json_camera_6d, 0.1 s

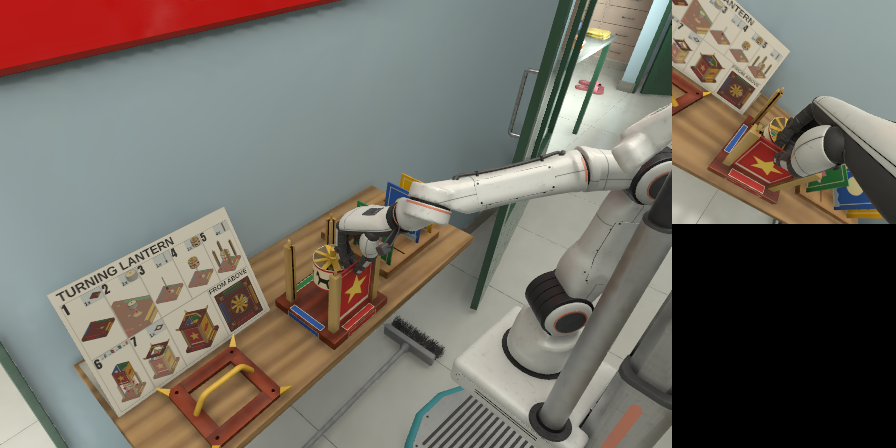R 44 97 1103, -7 74 67, -74 -49 46, 0, tips 21 57 177, 33 77 178, 9 77 178, -15 61 80, -31 59 73. Base. Camera 948, 3 -79 -61
{"arm": {"position": [0.044, 0.097, 1.103], "rotation": [-0.664, 0.463, -0.587, -0.744, -0.488, 0.456], "gripper": 0.000, "thumb": [0.021, 0.057, 0.177], "index": [0.033, 0.077, 0.178], "middle": [0.009, 0.077, 0.178], "ring": [-0.015, 0.061, 0.080], "little": [-0.031, 0.059, 0.073]}, "base": [0.000, 0.000, 0.000]}

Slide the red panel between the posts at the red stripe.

{"arm": {"position": [0.043, 0.096, 1.104], "rotation": [-0.664, 0.464, -0.587, -0.744, -0.487, 0.457], "gripper": 0.000, "thumb": [0.022, 0.064, 0.174], "index": [0.033, 0.073, 0.176], "middle": [0.009, 0.073, 0.176], "ring": [-0.015, 0.062, 0.079], "little": [-0.031, 0.059, 0.073]}, "base": [0.000, 0.000, 0.000]}
